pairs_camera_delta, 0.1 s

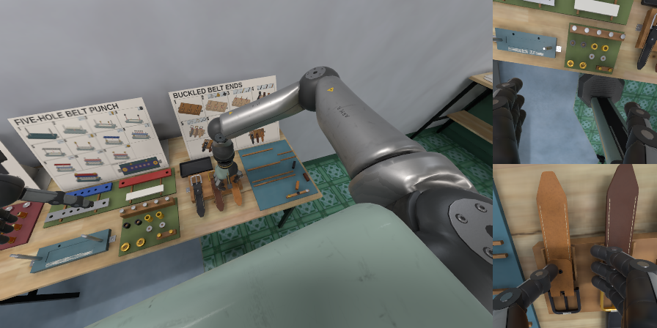R -80 83 747, 0 58 81, -95 24 -17, 42, tips 0 -31 144, 23 28 146, 0 29 146, -23 29 146. L -443 113 362, 0 59 81, 93 -30 22, 126, tips 0 76 145, 23 -74 147, 0 -74 147, -23 -74 147. Base. Head -22 54. Camera 707, 0 -59 -81

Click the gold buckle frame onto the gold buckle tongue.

R: position x=+0 y=-4 z=-4 rotation rx=-0.1 ry=-0.1 rz=+0.1 grip=+1 thumb thumb_x=+0 thumb_y=+0 thumb_z=+1 index index_x=+0 index_y=+0 index_z=+0 middle middle_x=+0 middle_y=+0 middle_z=+0 ring ring_x=+0 ring_y=-1 ring_z=+0 | L: position x=+0 y=+0 z=+0 rotation rx=-0.1 ry=-0.1 rz=+0.0 | base forward=+0 left=+0 turn_left=+0.0 | head pan=+0.1 tilt=+0.1
